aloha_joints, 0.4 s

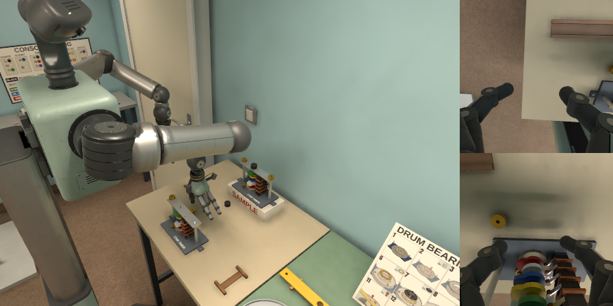R joints 80 6 -117 91 -62 -11 -102, 426 5 89, -1 0 -100, 12 -99 0, 63, tips 0 -45 145, 23 102 129, 0 36 147, -23 103 129. L joints 97 55 -122 115 -64 -7 -122, 443 294 186, 1 -1 -100, 2 -100 1, 55, tips 0 37 144, 23 -103 129, 0 -35 146, -23 -101 131. Torso joints 947. Base. Camera -56 -811 939, 53 66 -53, 78 -62 0
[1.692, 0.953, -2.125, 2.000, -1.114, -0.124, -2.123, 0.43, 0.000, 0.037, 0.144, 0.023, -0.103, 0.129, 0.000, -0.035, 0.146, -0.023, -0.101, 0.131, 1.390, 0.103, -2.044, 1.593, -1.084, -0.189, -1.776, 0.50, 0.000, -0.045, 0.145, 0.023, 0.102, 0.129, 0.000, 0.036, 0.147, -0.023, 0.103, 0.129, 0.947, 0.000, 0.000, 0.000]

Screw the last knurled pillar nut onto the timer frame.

[1.690, 0.947, -2.121, 2.001, -1.119, -0.127, -2.118, 0.44, 0.000, 0.038, 0.145, 0.023, -0.102, 0.129, 0.000, -0.036, 0.146, -0.023, -0.103, 0.129, 1.308, -0.087, -2.058, 1.349, -1.064, -0.164, -1.810, 0.42, 0.000, -0.039, 0.145, 0.023, 0.102, 0.128, 0.000, 0.033, 0.147, -0.023, 0.103, 0.128, 0.948, 0.000, 0.000, 0.000]
